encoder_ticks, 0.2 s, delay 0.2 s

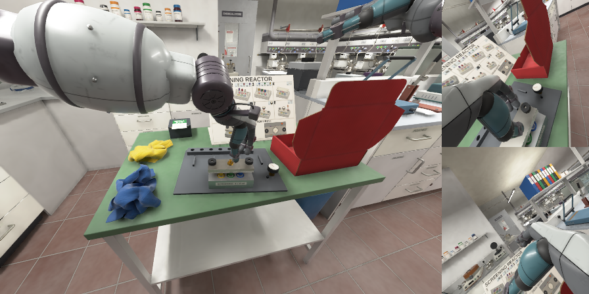R joints 80 60 8 134 -132 81 -76, 650 -363 452, 78 57 -26, 62 -75 24, 119, tips 21 -14 152, 30 130 154, 6 130 155. L joints 152 24 -104 114 81 -51 53, 643 -156 129, 0 0 -100, -70 71 0, 36, tips 21 -30 153, 34 -86 154, 9 -86 154. Torso joints 285. Camera 264 -17 405, 83 -16 -54, -19 -98 0
2956,2731,2141,3573,544,2967,1178,119,21,-14,152,30,130,154,6,130,155,3776,2318,861,3347,2975,1462,2648,36,21,-30,153,34,-86,154,9,-86,154,285

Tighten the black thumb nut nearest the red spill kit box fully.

2956,2731,2142,3573,545,2967,1178,119,21,-14,152,30,130,154,6,130,155,3782,2264,873,3352,2901,1338,2900,36,21,-29,153,34,-86,154,9,-86,154,284
